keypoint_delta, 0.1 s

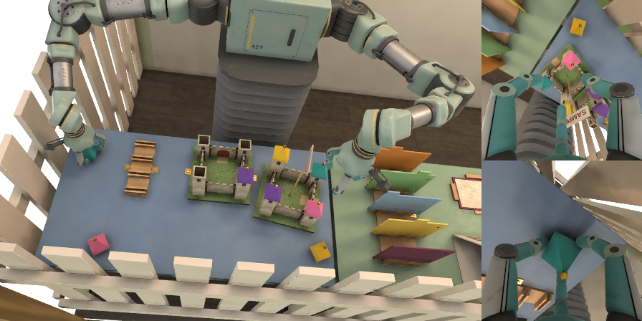R -385 1106 615, 0 100 8, -1 -8 100, 52, tips 0 -32 145, 31 17 146, -30 16 146. L 365 841 431, 0 100 0, -43 1 -90, 68, tips 0 42 147, 36 -21 147, -36 -21 147. Base. Camera 1129, 10 87 48, 99 -11 0

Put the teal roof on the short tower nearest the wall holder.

R502483500499498514499501485t500501500i495498499m506498499 L500500500498500496502500504t500500499i501500500m499500500 B500500500
